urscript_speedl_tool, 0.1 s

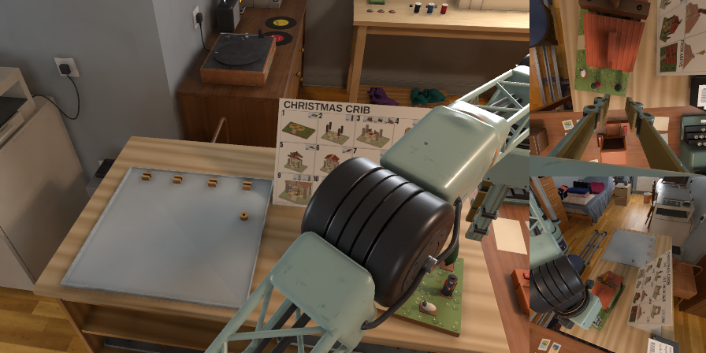R 447 707 623, 0 100 1, 34 -1 94, 40. Base. Camera 888, -1 67 74, 100 2 0

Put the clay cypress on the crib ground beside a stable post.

speedl(in_tool([-0.020, 0.003, -0.053, 0.00, 0.00, 0.00]), a=5)
rq_move(140)
set_base([0.000, 0.000, 0.00])
